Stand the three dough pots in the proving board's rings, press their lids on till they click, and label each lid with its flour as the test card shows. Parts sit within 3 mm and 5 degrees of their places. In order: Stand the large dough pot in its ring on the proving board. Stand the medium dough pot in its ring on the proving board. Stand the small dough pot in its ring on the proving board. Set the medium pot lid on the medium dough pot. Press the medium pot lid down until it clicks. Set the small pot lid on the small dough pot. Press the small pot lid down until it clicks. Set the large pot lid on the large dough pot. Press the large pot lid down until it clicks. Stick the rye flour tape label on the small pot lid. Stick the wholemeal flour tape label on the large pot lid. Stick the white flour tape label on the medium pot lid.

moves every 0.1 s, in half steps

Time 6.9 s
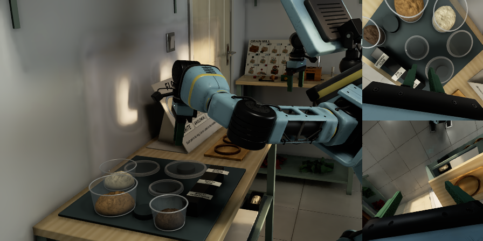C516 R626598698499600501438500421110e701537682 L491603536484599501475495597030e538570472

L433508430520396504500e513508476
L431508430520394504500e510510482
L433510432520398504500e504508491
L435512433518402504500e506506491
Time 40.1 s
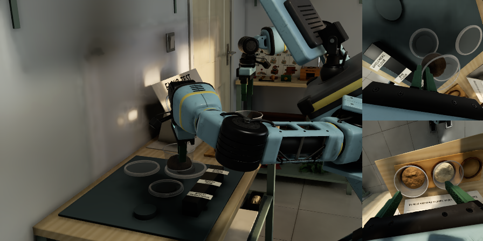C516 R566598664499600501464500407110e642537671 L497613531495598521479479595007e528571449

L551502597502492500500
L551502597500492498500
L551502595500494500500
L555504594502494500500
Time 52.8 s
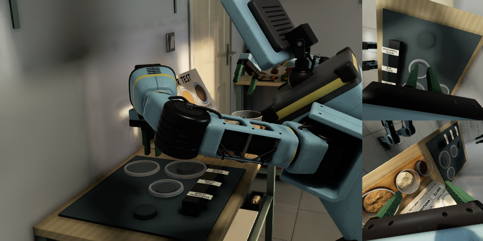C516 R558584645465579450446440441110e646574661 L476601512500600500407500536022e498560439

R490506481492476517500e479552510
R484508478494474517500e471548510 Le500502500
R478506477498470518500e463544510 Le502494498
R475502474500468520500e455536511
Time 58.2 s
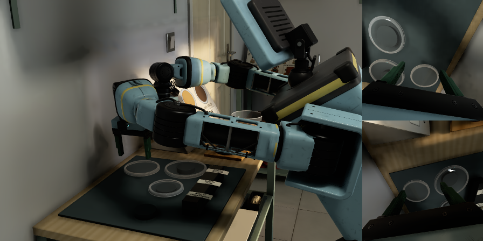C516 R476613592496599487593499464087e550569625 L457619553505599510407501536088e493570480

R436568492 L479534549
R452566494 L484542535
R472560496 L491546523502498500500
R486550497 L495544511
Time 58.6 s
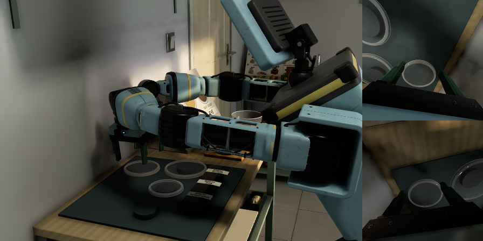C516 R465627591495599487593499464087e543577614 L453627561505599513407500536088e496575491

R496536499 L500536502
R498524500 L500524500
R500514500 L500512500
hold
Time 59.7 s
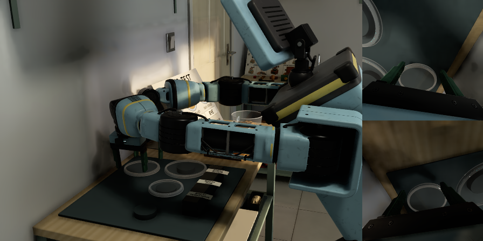C516 R465633591495599487593500464087e543581614 L453634561505599513406500535088e495578491

R503508503 L504514501
R504512501 L504518501
R502516500 L503522503
R500518498 L503522505
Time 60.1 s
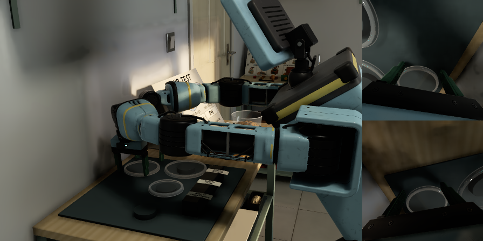C516 R465636591495599487593500464087e543582615 L454637562505599513406500535088e495580490

R499516494 L505516507
R498512491 L504510509
R496506489 L504506511
R496502491500500500496 L502502511500502500496
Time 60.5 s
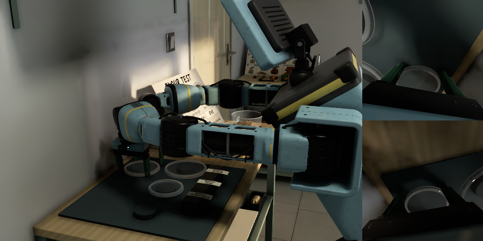C516 R465638590495599487593500464087e543583614 L455639563504599512406500535087e496582492

R496500491 L503500507
L506500510
L506500510502500498500
hold
hold
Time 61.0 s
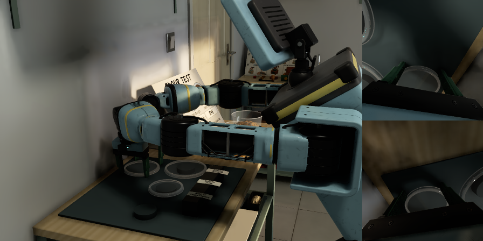C516 R465638590495599488593500464085e542583613 L454639563504599512406500535085e496582493

R497498487 L506498510
R497494485e499490496 L506494511
R497486485 L508488512
R501478486 L510480512
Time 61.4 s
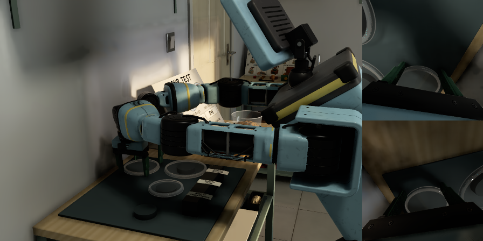C516 R465636590496599489593500464085e542581613 L454638563504599511407500536085e496581493

R506472489 L517470514
R514462491 L525462516
R526454495 L537454520
R537448498 L546450522
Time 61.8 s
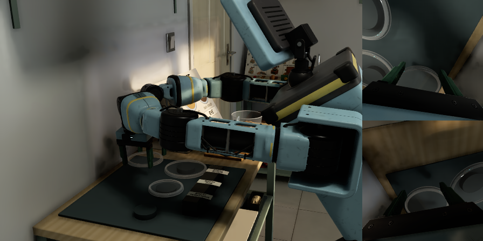C516 R469628591495599489593500464085e545578618 L459630564504599511407500535085e496577492

R549444502 L560444525
R556444504e542468560 L570444527
R558446506e543468556 L569446529
R554452506e539474547 L566452527e506466501
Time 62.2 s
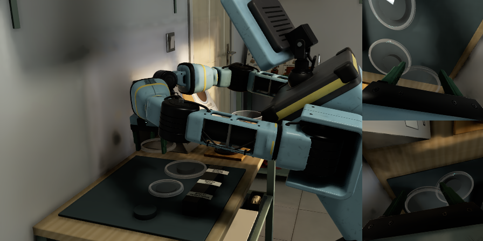C516 R482617595495599489593501464085e553571631 L471619568504599511406500535085e496570490

R545462502 L558462525
R535468499 L547468520
R524480495 L535480518
R512484492 L523486515
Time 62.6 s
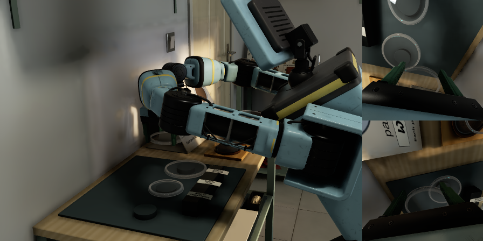C516 R489612597495599489593500464085e559568637 L478614570504599511406500535085e497566490

R504492491
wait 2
L508498510
B498497499
B495491496
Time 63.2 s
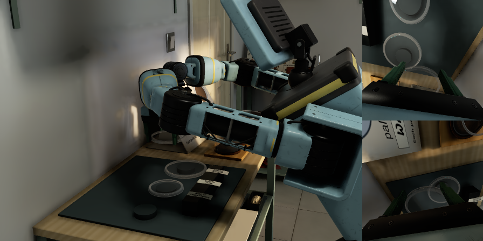C516 R490612597496599489593500464085e560568638 L479613571505599512406500535085e497565490

B491485493
B487480490
B484475488
B482471486
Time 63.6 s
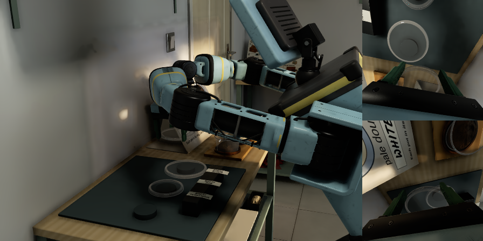C516 R500612606495599489592500461085e571568645 L488613580505599511407500538085e504565499

B480468485
B479466484
B478465483
B478465483
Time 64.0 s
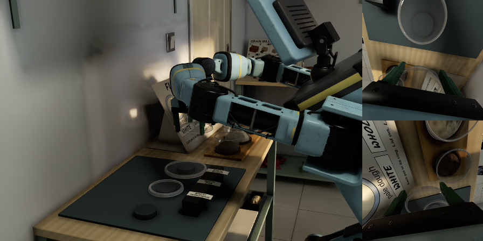C516 R518612622495599489590500457085e591568657 L505613596505599511409500542085e517565515

B478466483
B479467484
B481470486
B484474488
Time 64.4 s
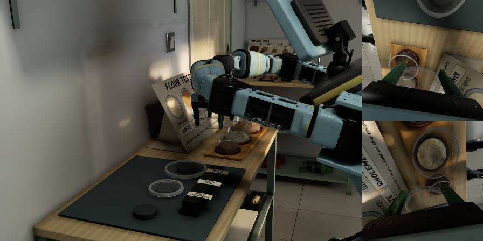C516 R537611636494599489588500453085e611568668 L523613612506599511411500546085e531565529

B487479490
B490484492
B494490495
hold
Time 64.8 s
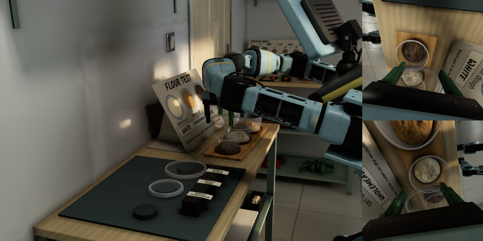C516 R547611644494599489587500451085e622568674 L533613619506599511413500549085e538565537

hold
hold
hold
hold
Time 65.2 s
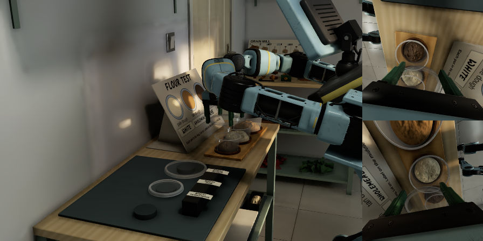C516 R546612643494599489587500451085e622568673 L532613619506599511413500549085e538565536

hold
hold
R499498494 L514498513
R504500499496498501500 L520498519504500499500
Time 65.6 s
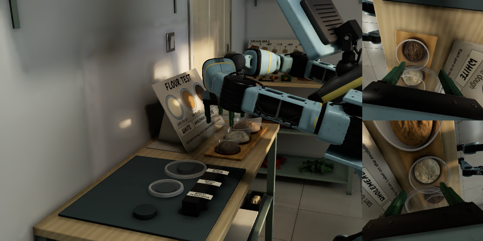C516 R547611644494599489587500451085e622568674 L533613619506599511413500548085e538565537

R512500509496496501500 L531500525504496499500
R521504517496494501500 L540502533504496499500
R526506522495492503500 L545506538504494499500
R528510522495492503500 L549510539504494499500
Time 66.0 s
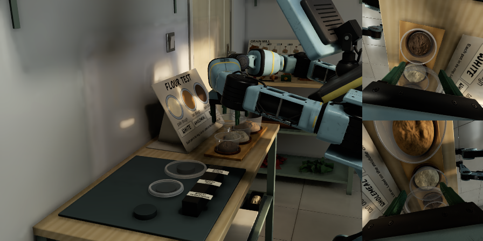C516 R552613650494599489589500455085e627569678 L539614625505599511410500544085e540565541

R526512520498492502500 L545514536504494499500
R523514517498494502500 L540514533504496499500
R514514509496496501500 L531512527505498497500
R508514502496496501500 L522512521
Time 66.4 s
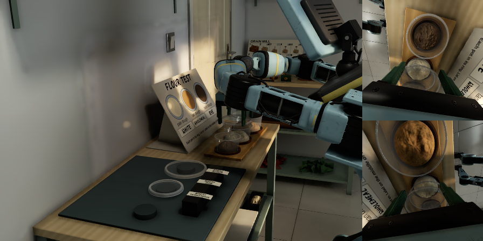C516 R557616655495599489591500458085e633571682 L545617629505599511409500541085e543566546

R501510494 L515510514502500498500
L510506508
R496502489
hold
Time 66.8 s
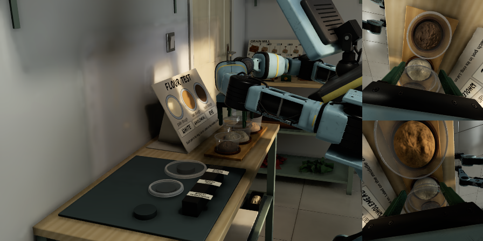C516 R558617655495599489591500459085e634572682 L546619630505599511409500540085e544567547

hold
hold
R496500491 L510500510
R498502491 L512502511
R500506492 L514506511
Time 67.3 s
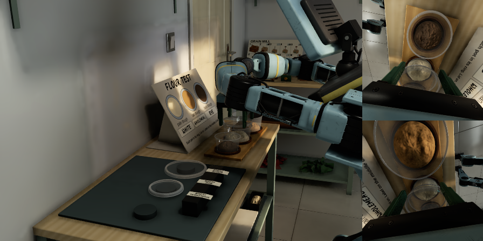C516 R558618655495599489591500459085e634573682 L546619630505599511408500540085e544567547

R502508492e505500503 L514508513
R500512492e505498503 L514510513
R498512491e502504500 L512512511
R498510489 L510510508
